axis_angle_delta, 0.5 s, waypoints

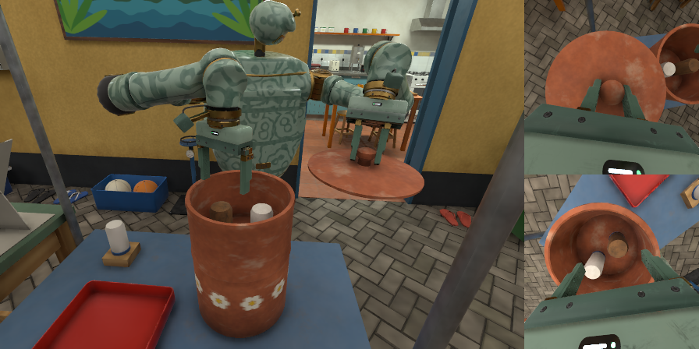R 533 -205 367, 5 -4 -100, -78 -63 -2, 101. L 600 87 421, 38 -32 -87, -65 -76 0, 37. Base. Camera 1029 -272 628, -86 26 -44, 28 96 2

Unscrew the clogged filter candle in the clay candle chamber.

right position: 0.4 3.6 -0.2; rotation: 0.40 0.57 -0.71 5.3
left position: 1.2 5.5 0.4; rotation: 0.66 -0.75 -0.04 0.7; gripper: 2.7
base: 0.0 0.0 0.0
